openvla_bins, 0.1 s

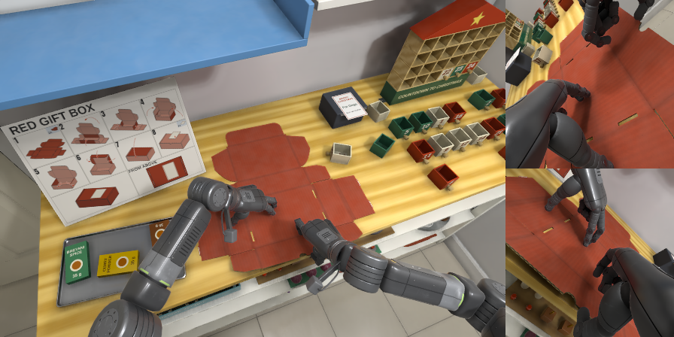R 142 201 796, -9 43 90, -46 -82 34, 33, tips 16 13 108, 16 78 108, 6 44 75, -10 41 66, -21 39 60. L 1 136 851, -2 50 87, -94 29 -18, 96, tips 15 13 122, 23 -106 124, 6 -108 125, -10 -40 66, -22 -39 60. Base. Camera 795, 2 -56 -83

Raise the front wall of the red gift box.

127 120 126 128 128 128 75 128 128 128 128 128 128 128 128 128 128 128 128 128 128 128 128 128 128 128 128 128 238 128 128 128 128 128 128 128 128 128 128 128 128 128 128 128 128 128 128
